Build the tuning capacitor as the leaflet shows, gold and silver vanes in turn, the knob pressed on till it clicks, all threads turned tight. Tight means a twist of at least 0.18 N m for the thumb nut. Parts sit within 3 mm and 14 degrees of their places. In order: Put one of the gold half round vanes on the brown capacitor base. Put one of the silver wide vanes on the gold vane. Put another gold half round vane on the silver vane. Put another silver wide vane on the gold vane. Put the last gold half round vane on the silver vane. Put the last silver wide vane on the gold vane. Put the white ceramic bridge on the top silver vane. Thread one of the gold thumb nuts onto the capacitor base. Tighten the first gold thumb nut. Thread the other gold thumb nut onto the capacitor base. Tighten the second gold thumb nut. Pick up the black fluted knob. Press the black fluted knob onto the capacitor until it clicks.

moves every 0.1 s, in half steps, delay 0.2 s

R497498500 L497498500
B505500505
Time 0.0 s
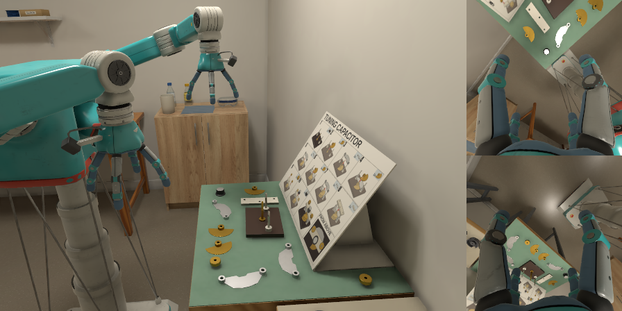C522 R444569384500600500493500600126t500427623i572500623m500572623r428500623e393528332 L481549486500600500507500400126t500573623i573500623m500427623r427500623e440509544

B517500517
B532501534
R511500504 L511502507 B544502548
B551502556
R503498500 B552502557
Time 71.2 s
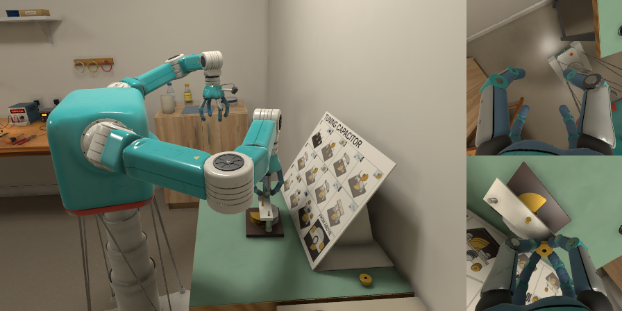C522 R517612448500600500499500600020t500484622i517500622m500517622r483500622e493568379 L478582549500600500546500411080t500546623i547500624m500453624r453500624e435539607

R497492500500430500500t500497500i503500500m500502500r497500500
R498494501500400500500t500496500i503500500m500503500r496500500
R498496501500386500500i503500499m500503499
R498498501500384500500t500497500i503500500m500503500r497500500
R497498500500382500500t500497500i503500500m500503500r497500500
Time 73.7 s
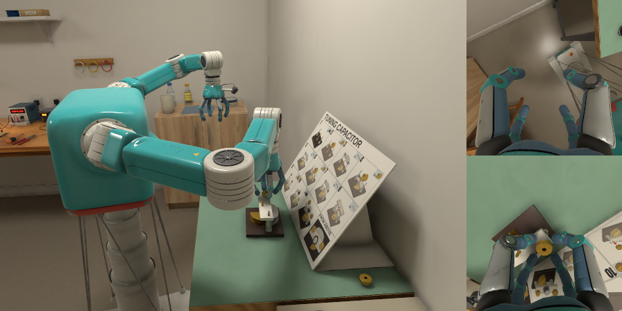C522 R517611448500600500597500523036t500475623i525500623m500525623r475500623e493565379 L478582549500600500546500411080t500546623i547500624m500453624r453500624e435539607

R500496500500390500500
R499496498500430500500
hold
R497498500
hold
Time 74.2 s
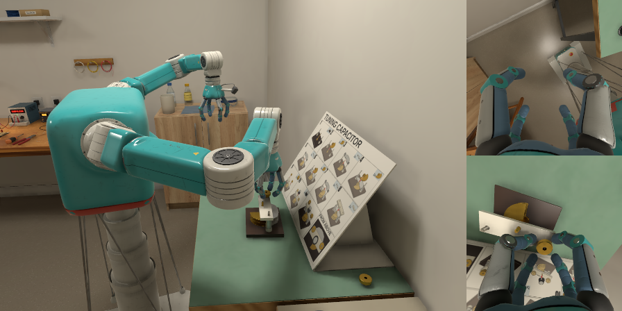C522 R518611448500600500546500589036t500475623i525500623m500525623r475500623e493565379 L478582549500600500546500411080t500546623i547500624m500453624r453500624e435539607

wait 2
R500500500t500508500i492500500m500492500r509500500
R500502500t500512500i488500500m500488500r512500500
R497502500500502500500t500503499i496500499m500496499r504500499
R497500500500504500500t500508496i488500494m500488494r512500494
R499498498500508500500t500513493i481500489m500481489r519500489
R499498498500514500500t500512494i483500491m500483491r517500491
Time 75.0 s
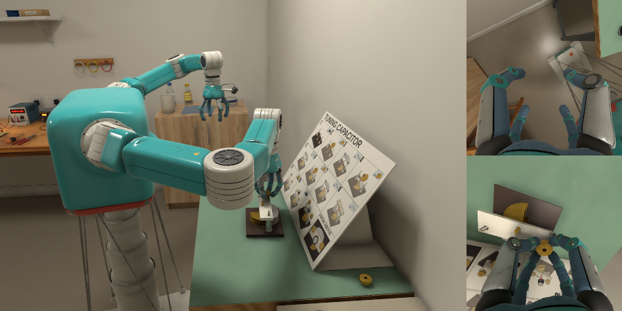C522 R518612448500600500547500588023t500482624i518500624m500518624r482500624e493565379 L478582549500600500546500411080t500546623i547500624m500453624r453500624e435539607

R499500498500524500500m500484492
R497502500500538500500
R497502500499568498500
R499502498499598498500t500512494i481500490m500482490r518500490
R499500498500612500500t500514493i479500489m500479489r521500489
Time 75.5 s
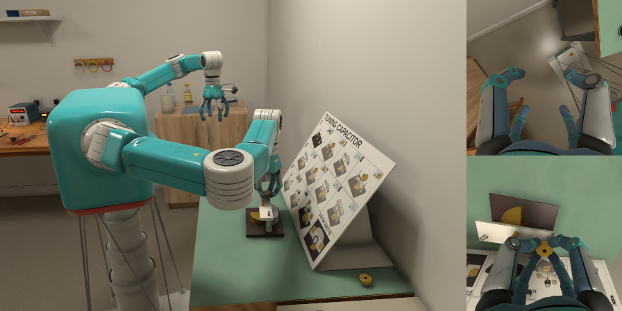C522 R517612448500600500563500578020t500484622i517500622m500517622r484500622e493566379 L477582549500600500546500411080t500546623i547500624m500453624r453500624e435539607

R499500498500618500500t500515492i477500487m500477487r523500487
R500502500500618500500
R500502500499616498500m500478487
R499500498499616498500t500516491
R499500498500616500500
